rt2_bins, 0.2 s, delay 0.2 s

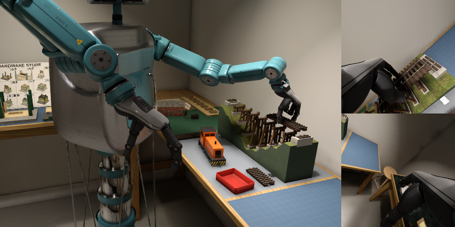R 372 -428 307, 0 0 -100, 100 0 0, 96, tips 15 -12 123, 21 106 124, 4 106 125. L 636 254 204, -12 -9 -99, -73 -67 14, 29, tips 15 -17 124, 15 -76 125, 6 -44 63. Base. Camera 626 -967 608, -34 88 -32, 93 37 2

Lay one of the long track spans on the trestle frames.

0 128 128 128 128 128 128 0 128 128 128 128 128 128 128 128 128 127 126 126 128 128 128 220 128 128 128 128 128 128 128 128 128 128 128 128
